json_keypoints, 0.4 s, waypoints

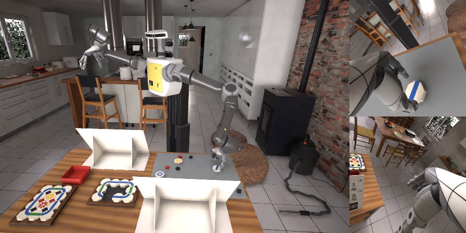R 550 -119 1444, 0 0 -100, 100 0 0, 104, tips 9 -10 133, 25 112 135, 7 113 135, -11 113 131. L 86 673 901, 0 -2 -100, 23 97 -2, 36, tips 13 -14 134, 16 -87 136, 7 -47 80, -11 -43 71. Base. Camera 893 1291 1609, -56 -74 -37, -80 60 1
{"right": {"points": [549.8, -118.4, 1564.3, 487.7, -118.7, 1444.4, 611.4, -118.7, 1444.2], "thumb": [8.8, -10.0, 133.1], "index": [24.9, 112.2, 134.9], "middle": [6.5, 112.7, 135.3], "ring": [-11.4, 113.1, 131.4]}, "left": {"points": [85.4, 675.8, 1020.6, 92.4, 700.6, 900.0, 79.3, 645.9, 901.2], "thumb": [12.6, -14.3, 134.0], "index": [16.1, -86.7, 135.6], "middle": [7.1, -46.8, 79.8], "ring": [-10.6, -43.5, 71.2]}, "base": [0.0, 0.0, 0.000]}

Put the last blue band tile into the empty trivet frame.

{"right": {"points": [549.6, -118.7, 1564.3, 487.5, -119.0, 1444.5, 611.2, -118.9, 1444.2]}, "left": {"points": [86.5, 675.2, 997.8, 92.1, 701.2, 877.4, 80.0, 646.2, 878.1], "thumb": [12.5, -14.4, 134.1], "ring": [-10.6, -43.5, 71.3]}}
